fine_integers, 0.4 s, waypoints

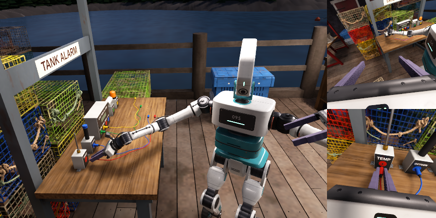R 647 -687 53, 45 -71 -55, -85 -53 0, 15. L 409 294 420, 35 -81 -47, -93 -34 -10, 128. Base. Camera 1314 331 912, -73 -52 -43, -57 82 -4
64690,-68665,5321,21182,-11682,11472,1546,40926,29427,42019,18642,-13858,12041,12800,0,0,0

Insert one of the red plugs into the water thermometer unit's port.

64753,-68916,5410,21175,-11685,11475,34,40921,29426,42021,18641,-13859,12042,12800,-2,4,1
